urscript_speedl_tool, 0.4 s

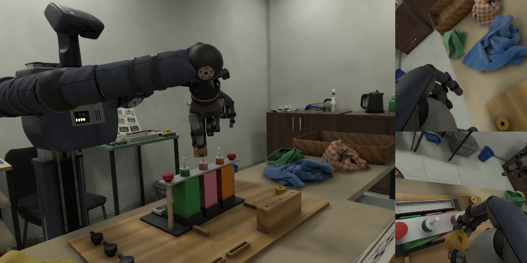R -1 142 685, 2 100 2, -6 -1 100, 23, tips 15 28 124, 23 66 125, 4 65 125, -10 42 56, -22 42 51. L 88 125 992, 0 100 0, -73 0 -68, 36, tips 15 -12 124, 15 -82 126, 6 -43 74, -10 -40 66, -21 -39 60. Base. Camera 1153, -1 14 99, 100 5 0

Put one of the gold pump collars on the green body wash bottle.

speedl(in_tool([0.076, 0.052, -0.006, -0.02, 0.01, -1.00]), a=5) # right
rq_move(233) # right
set_thumb([0.000, 0.000, 0.000]) # right
set_index([0.000, 0.000, 0.000]) # right
set_middle([0.000, 0.000, 0.000]) # right
set_ring([0.000, 0.000, 0.000]) # right
set_little([0.000, 0.000, 0.000]) # right
speedl(in_tool([0.000, 0.000, 0.000, 0.00, 0.00, 0.00]), a=5) # left
rq_move(161) # left
set_thumb([0.000, 0.000, 0.000]) # left
set_index([0.000, 0.000, 0.000]) # left
set_middle([0.000, 0.000, 0.000]) # left
set_ring([0.000, 0.000, 0.000]) # left
set_little([0.000, 0.000, 0.000]) # left
set_base([0.000, 0.000, 0.000])
